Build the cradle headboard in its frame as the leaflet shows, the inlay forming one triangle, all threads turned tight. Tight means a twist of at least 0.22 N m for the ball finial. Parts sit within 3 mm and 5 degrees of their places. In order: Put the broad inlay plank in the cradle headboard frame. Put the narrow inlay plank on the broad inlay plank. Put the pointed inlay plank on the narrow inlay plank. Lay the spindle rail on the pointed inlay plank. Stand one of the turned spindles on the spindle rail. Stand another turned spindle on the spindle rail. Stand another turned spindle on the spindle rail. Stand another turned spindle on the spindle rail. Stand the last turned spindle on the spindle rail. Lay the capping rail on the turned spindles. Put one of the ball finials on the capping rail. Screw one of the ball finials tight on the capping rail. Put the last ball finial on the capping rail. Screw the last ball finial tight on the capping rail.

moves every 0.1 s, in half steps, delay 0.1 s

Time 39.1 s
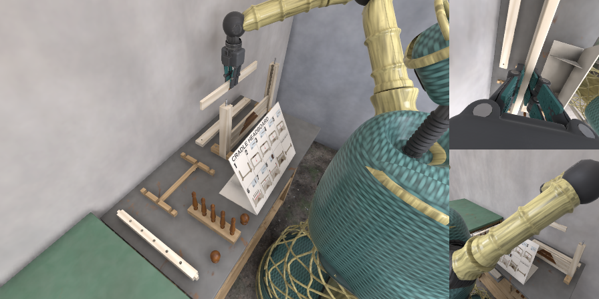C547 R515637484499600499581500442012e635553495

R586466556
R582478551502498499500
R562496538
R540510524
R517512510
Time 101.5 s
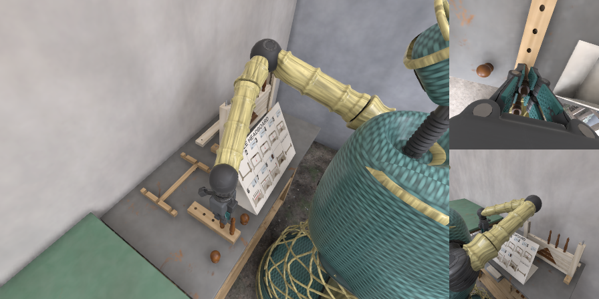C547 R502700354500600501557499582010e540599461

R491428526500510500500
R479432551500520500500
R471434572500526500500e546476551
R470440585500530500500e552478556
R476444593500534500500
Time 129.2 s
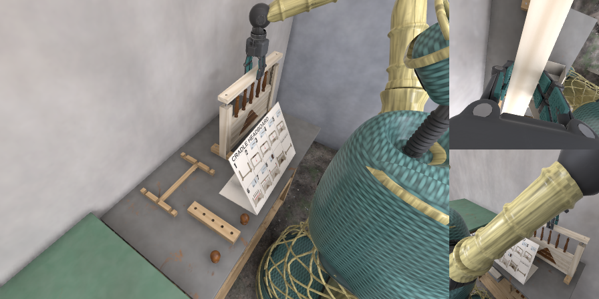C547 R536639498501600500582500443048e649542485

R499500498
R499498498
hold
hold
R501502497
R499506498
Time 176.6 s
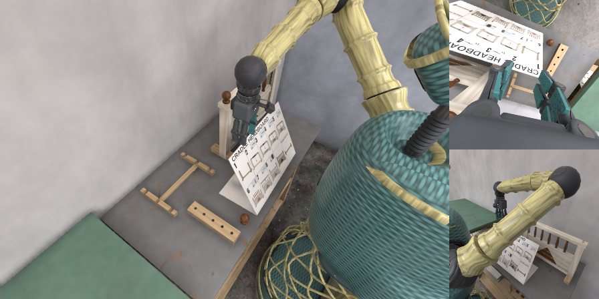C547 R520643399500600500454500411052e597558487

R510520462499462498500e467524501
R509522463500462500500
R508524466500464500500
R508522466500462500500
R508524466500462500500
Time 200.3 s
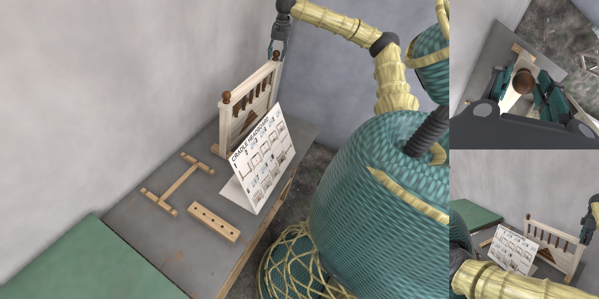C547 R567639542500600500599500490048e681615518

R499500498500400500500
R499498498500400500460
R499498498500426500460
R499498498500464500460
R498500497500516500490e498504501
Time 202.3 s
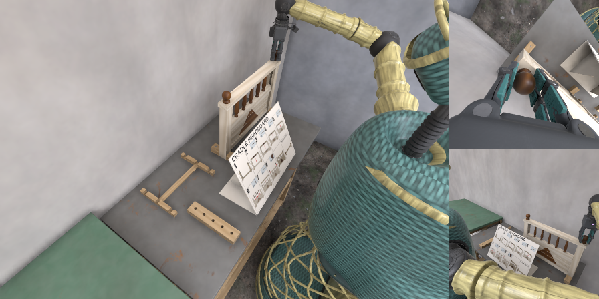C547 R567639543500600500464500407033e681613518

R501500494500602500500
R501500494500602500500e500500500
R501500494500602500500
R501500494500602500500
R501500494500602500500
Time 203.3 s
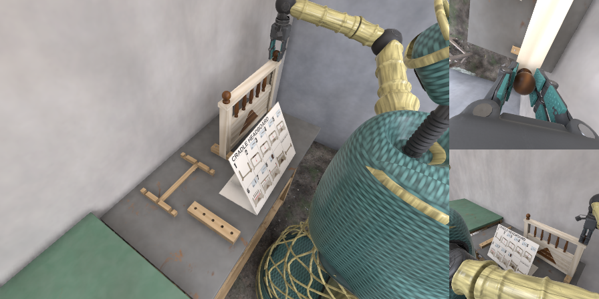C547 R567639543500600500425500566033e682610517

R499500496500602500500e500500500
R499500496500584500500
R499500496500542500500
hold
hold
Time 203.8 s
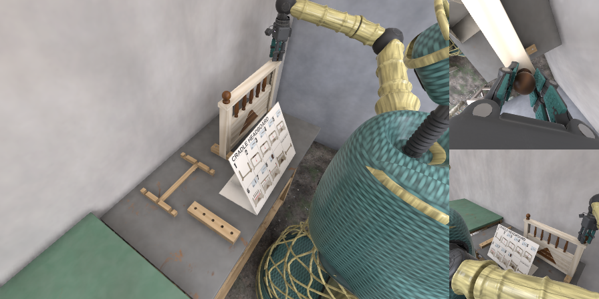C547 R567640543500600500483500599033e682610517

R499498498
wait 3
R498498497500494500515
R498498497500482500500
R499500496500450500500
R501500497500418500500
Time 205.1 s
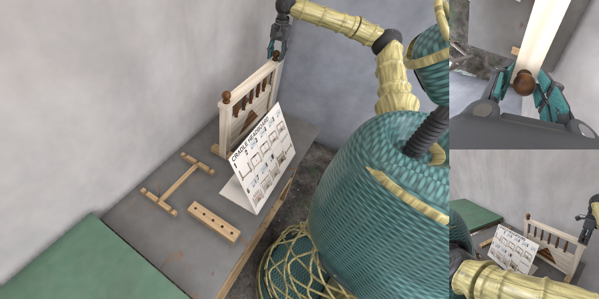C547 R567640542500600499407500536048e682611517

R499498498500400500500
R499498498500400500500e499510503
R499500498500400500500
R500500500500400500500
R501498497500400500500
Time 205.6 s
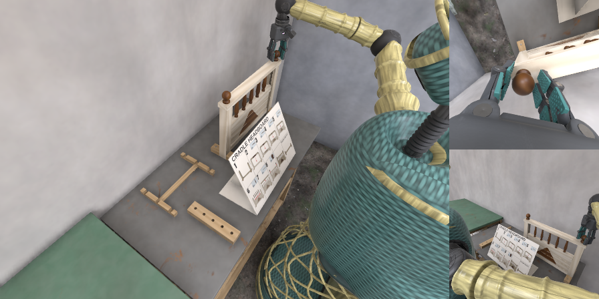C547 R567640542500600499416500445048e681612518

R501498497500400500500
R499498498500400500500e497508502
R499500498500400500500
R499500498500400500500
R499498498500400500500
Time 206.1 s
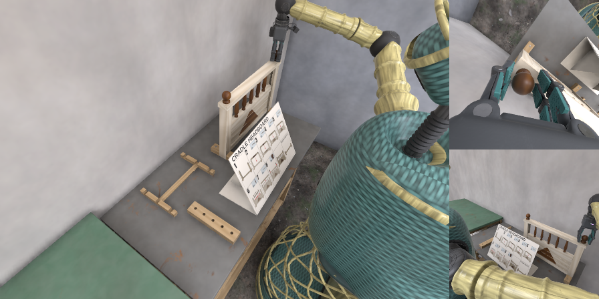C547 R567640542501600500487500401048e681613518

R499498498500400500500
R499498498500400500500e501512502
R500498500500400500500
R500502500500400500500
R499498498500400500500
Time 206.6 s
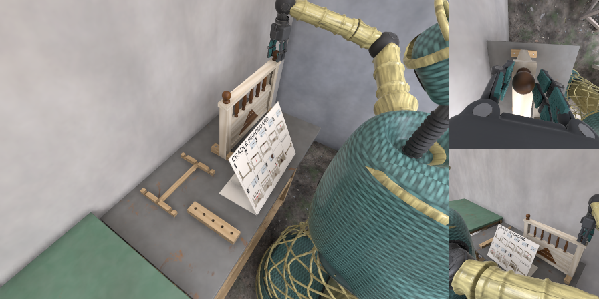C547 R567640543500600500580500439048e681615518

R499498496500400500500
R499498498500400500500
R499500498500400500500e497508502
R499500498500400500500
R499500498500400500460
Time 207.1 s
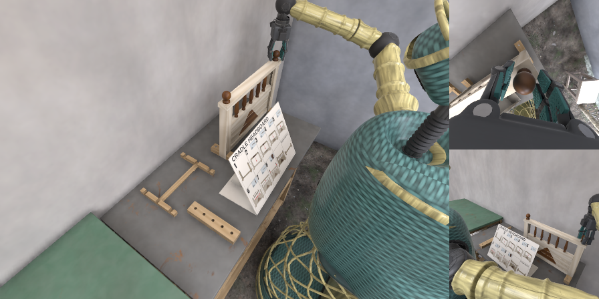C547 R567640542500600500596500529048e681616519

R501498497500426500460
R501498497500464500460
R499498498500516500490
R499498498500568500490e498502501
R499498496502596499490
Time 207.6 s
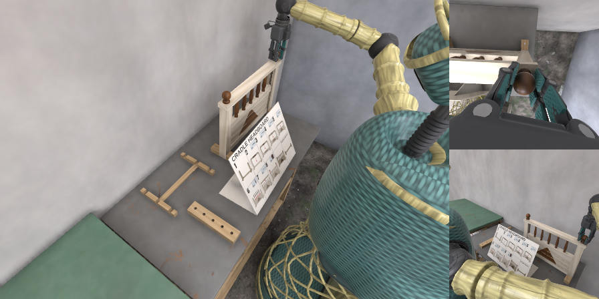C547 R567640543499600500583501556031e681616519

R499500496500602500500
R499500496500604500500
R501500497500602500500
R501500497500602500500e500502500
R501500497500602500500
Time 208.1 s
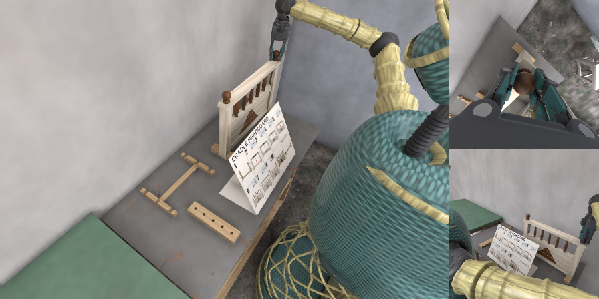C547 R567640543500600500593500464031e681615518

R499500496500602500500
R499500496500604500500
R499500496500604500500
R499500496500604500500e500500500
R499498496500602500500
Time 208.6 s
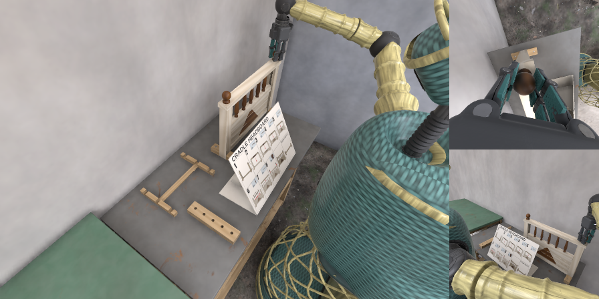C547 R567640543500600500523500403031e681614518

R499498496500600500500
R499498496500602500500
R499500496500604500500
R499500496500602500500e500498500
R499500496500602500500
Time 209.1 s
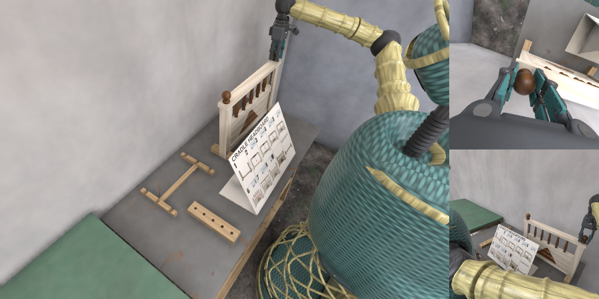C547 R567640543500600500440500420031e681612518

R499500496500602500500
R499498496500602500500e502498499
R499498496500602500500
R499498496500602500500
R499498496500602500500
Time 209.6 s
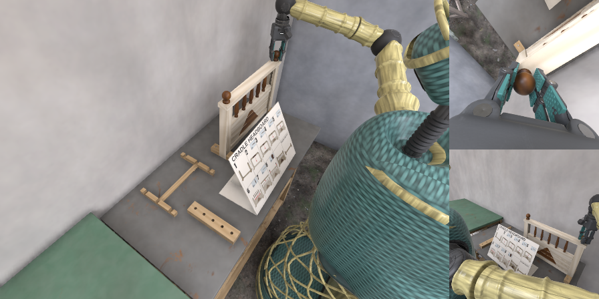C547 R567640543500600500401500513031e682611517

R499498496500602500500e500500500
R499498496500602500500
R499498496500602500500
R499498496500602500500
R499498496500582500500
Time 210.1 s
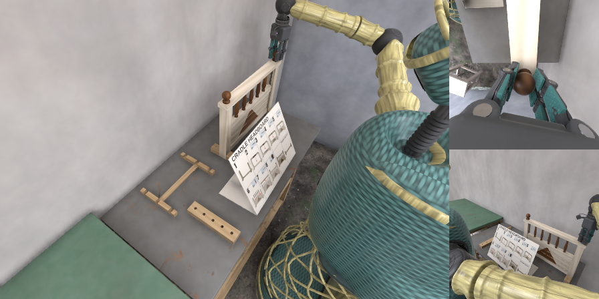C547 R567640543500600500454500589031e682610517

R499498496500542500500
R499498496500512500500
hold
hold
R501498497500500500500
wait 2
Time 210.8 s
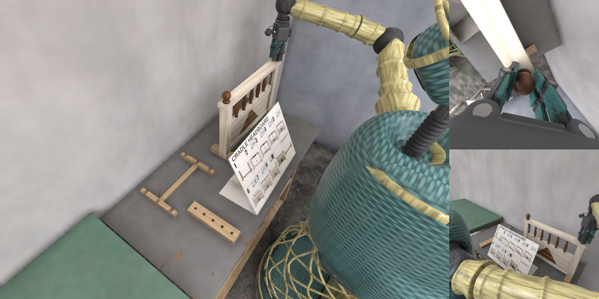C547 R567640543500600500482500598031e682609517

hold
R499498498500500500500
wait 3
R501498497500494500517
R499498496500480500500
R499498496500446500500
R499500498500414500500
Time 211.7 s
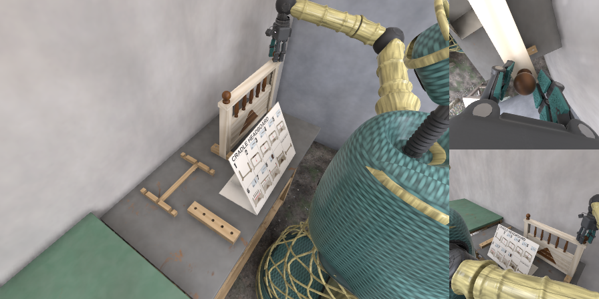C547 R567640542500600500470500595048e682609517

R499500498500400500500
R499500498500396500500e497506502
R499498498500396500500
R499498498500398500500
R499500498500396500500e497506502
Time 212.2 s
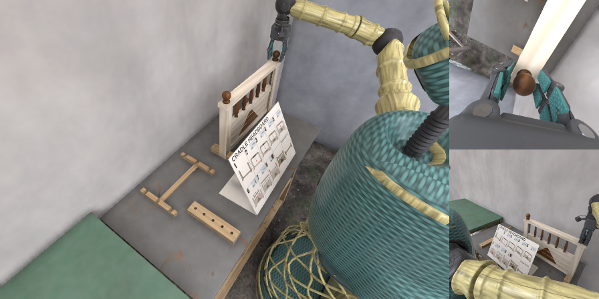C547 R567640542500600499403500522048e682610517

R499500498500396500500
R500500500500396500500
R501498497501396502500e501510502
R501498497501396502500
R499500498500398500500
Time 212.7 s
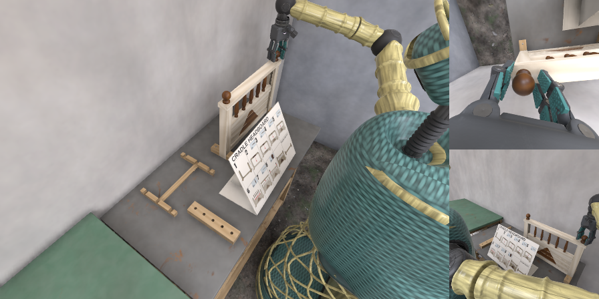C547 R567640542500600500428500431048e682612518

R499498498500398500500
R499498498500396500500
R499498498500396500500e497508502
R499500498500396500500
R500500500502398499500
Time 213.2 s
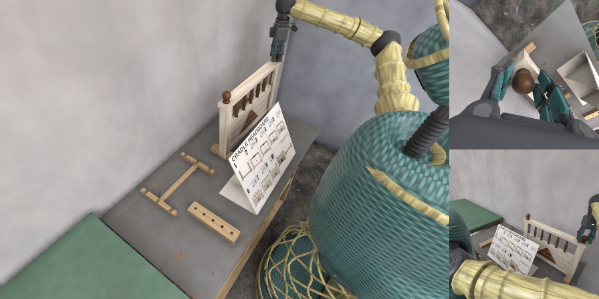C547 R567640542500600500518500402048e681613518

R502498499502398499500
R501498497500396500500
R499500498500398500500e495510503
R499500498500396500500
R499500498500396500500
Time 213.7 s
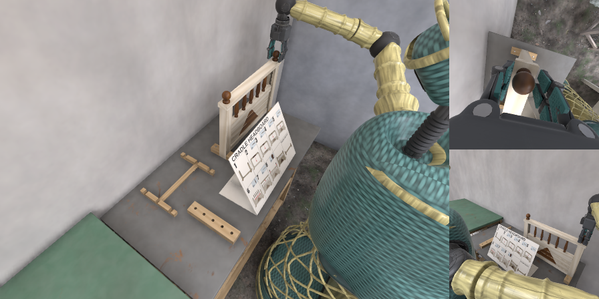C547 R567640542500600500591500460048e681615518

R499498498500396500500
R499498498500398500500
R499498498500398500500e497508502
R499498498500398500500
R499500498500398500500
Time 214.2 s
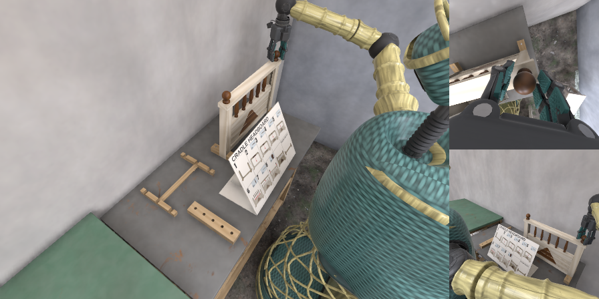C547 R567640542500600500585500553048e681616519

R499498498500402500460
R499498498500434500460
R499500498500476500460
R499500496500532500490
R499500496502580499490e498504501
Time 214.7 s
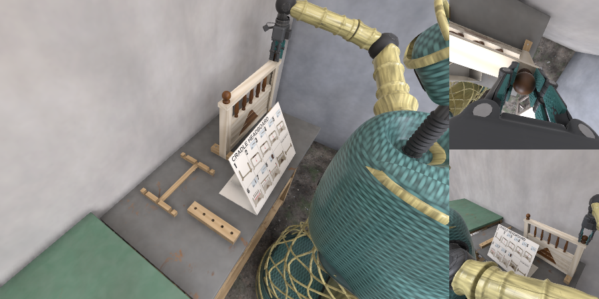C547 R567640543499600500558501581031e681615518

R499500496500600500490
R499500496500604500500
R499500496500604500500
R499500496500606500500
R499500496500606500500
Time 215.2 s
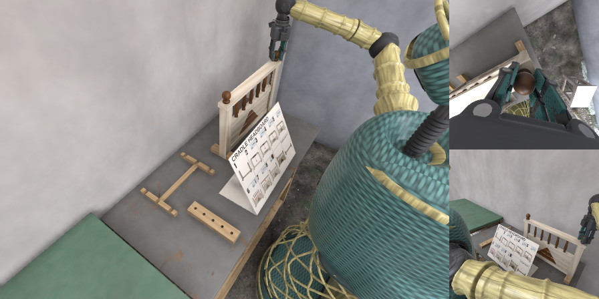C547 R567640543500600500600500509031e681615518

R499500496500604500500e500500500
R499500496500602500500
R499500496500602500500
R499500496500604500500
R499500496500606500500
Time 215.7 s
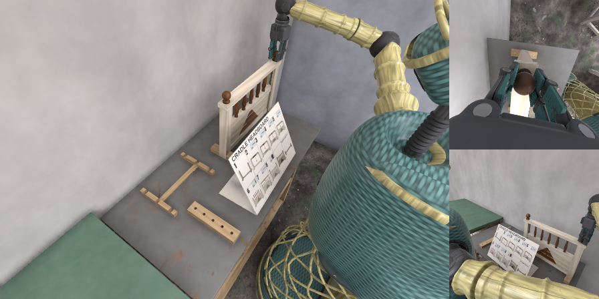C547 R567640543500600500557500418031e681613518

R499500496500604500500e500500500
R499500496500604500500
R499500496500604500500
R499500496500606500500
R499500496500604500500e500500500
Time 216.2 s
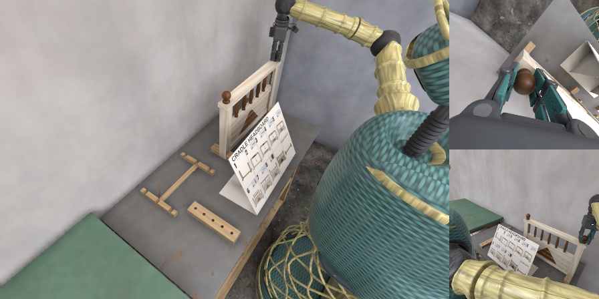C547 R567640543500600500464500407031e681612518

R499500496500604500500
R499500496500604500500
R499500496500604500500
R499500496500604500500
R499500496500606500500e500500500
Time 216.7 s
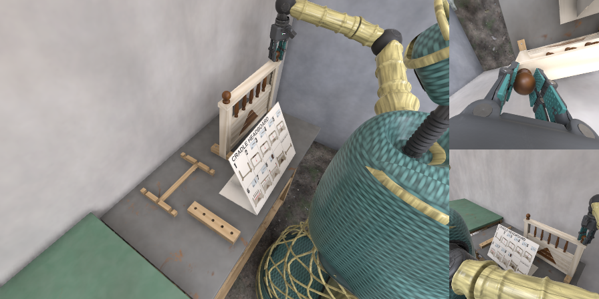C547 R567640543500600500406500467031e682611517

R499500496500604500500
R499500496500606500500
R499500496500602500500
R499500496500570500500
R499500496499532498500
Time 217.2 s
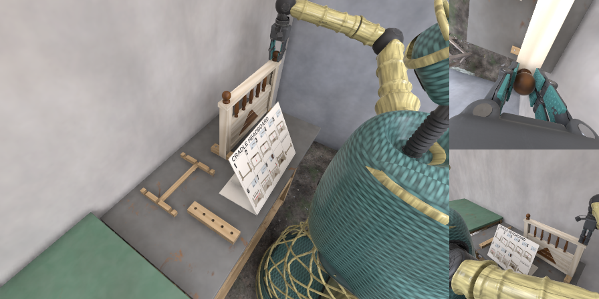C547 R567640543499600500418500558031e682610517

hold
hold
R499498496500504500521
hold
R499496496
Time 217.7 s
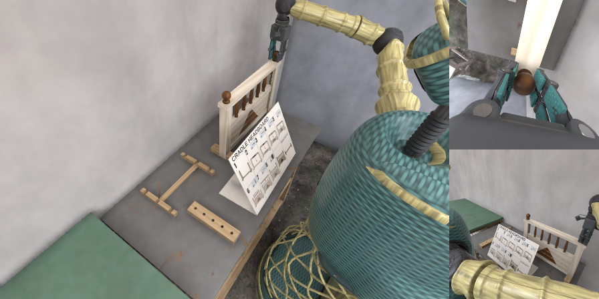C547 R567640542500600499421500561051e682610517

R499492498
R500474500
R499450498e493490500
R501426494e486482500
R503416486
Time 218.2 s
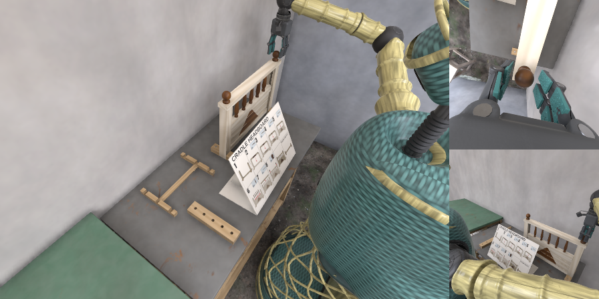C547 R567630542499600499421500561052e680607517

R510430457
R517452428
R524474414e527482487
R522486415e532484486
R519492432
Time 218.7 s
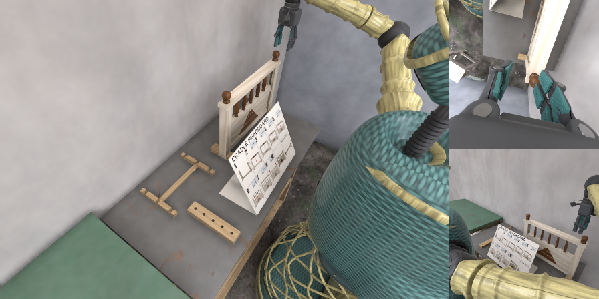C547 R572618525500600500421499562052e685602514

R513496451
R505500475
hold
R499500498
hold
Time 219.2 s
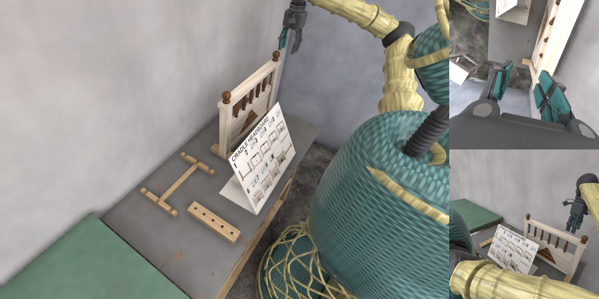C547 R574617518500600500421500562052e687602513

hold
hold
hold
hold
hold
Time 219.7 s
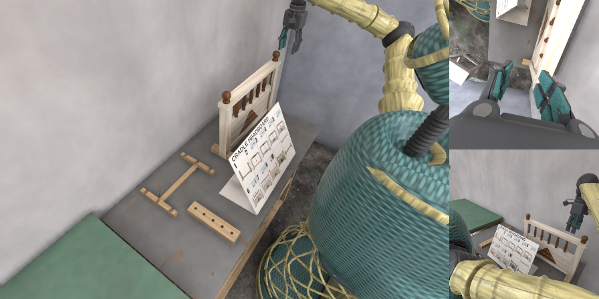C547 R574617518500600499421500562052e687602513

hold
hold
hold
hold
hold
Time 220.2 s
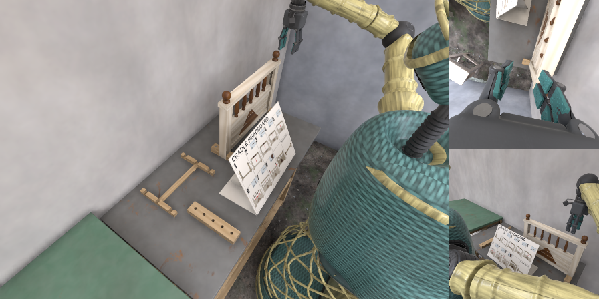C547 R574617518500600499421500562052e687602513

done
